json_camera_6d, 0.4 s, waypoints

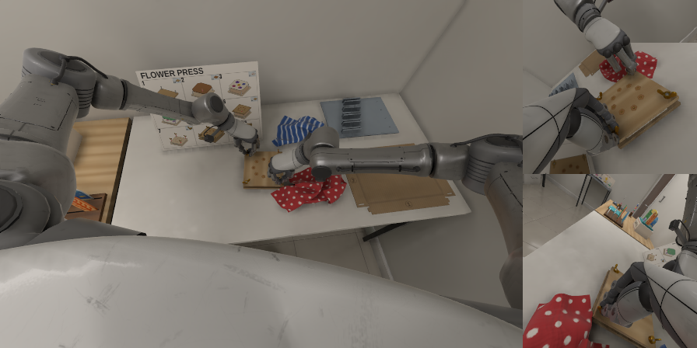R 67 21 762, 1 47 88, -100 -5 4, 0, tips 18 45 134, 25 53 134, 10 57 136, -11 47 60. L -56 -88 822, -1 47 88, -100 -5 2, 4, tips 17 -41 134, 26 -63 136, 7 -59 134, -11 -44 71. Base. Camera 735, 0 -47 -88
{"right": {"position": [0.067, 0.021, 0.762], "rotation": [-0.062, 0.881, -0.469, -0.998, -0.052, 0.035], "gripper": 0.000, "thumb": [0.018, 0.045, 0.134], "index": [0.025, 0.053, 0.134], "middle": [0.010, 0.057, 0.136], "ring": [-0.011, 0.047, 0.060]}, "left": {"position": [-0.056, -0.088, 0.822], "rotation": [-0.058, 0.881, -0.470, -0.998, -0.055, 0.020], "gripper": 0.004, "thumb": [0.017, -0.041, 0.134], "index": [0.026, -0.063, 0.136], "middle": [0.007, -0.059, 0.134], "ring": [-0.011, -0.044, 0.071]}, "base": [0.000, 0.000, 0.000]}

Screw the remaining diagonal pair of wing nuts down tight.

{"right": {"position": [0.067, 0.022, 0.764], "rotation": [-0.061, 0.880, -0.470, -0.998, -0.053, 0.031], "gripper": 0.000, "thumb": [0.021, 0.073, 0.119], "index": [0.022, 0.042, 0.129], "middle": [0.005, 0.042, 0.127], "ring": [-0.011, 0.047, 0.060]}, "left": {"position": [-0.053, -0.087, 0.822], "rotation": [-0.858, 0.452, -0.243, -0.514, -0.755, 0.408], "gripper": 0.000, "thumb": [0.018, -0.052, 0.131], "index": [0.024, -0.053, 0.133], "middle": [0.007, -0.057, 0.134], "ring": [-0.011, -0.044, 0.068]}, "base": [0.000, 0.000, 0.001]}
